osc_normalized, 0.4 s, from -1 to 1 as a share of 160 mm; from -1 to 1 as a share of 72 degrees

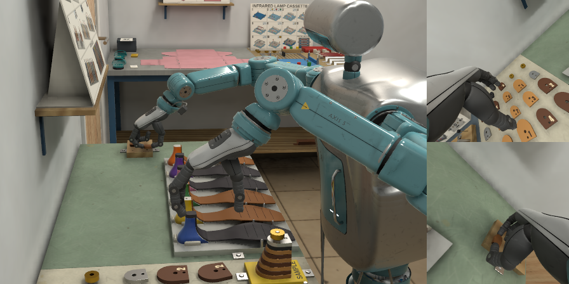R 602 -434 21, 0 0 -100, 100 0 0, 10, tips 17 29 106, 18 64 107, 7 43 70. L 499 379 207, 0 0 -100, -100 -1 0, 80, tips 15 1 125, 24 -94 125, 7 -94 125. Base. Camera 597 1209 602, -12 -94 -32, -99 12 2

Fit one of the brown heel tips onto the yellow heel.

[-0.008, 0.059, 0.338, 0.000, 0.000, 0.000, 1.00, 0.000, 0.000, 0.000, 0.000, 0.000, 0.000, 0.000, 0.000, -0.020, 0.000, 0.000, 0.000, 0.000, 0.000, 0.000, -0.67, 0.000, 0.000, 0.000, 0.000, 0.000, 0.000, 0.000, 0.000, 0.000, 0.000, 0.000, 0.000]
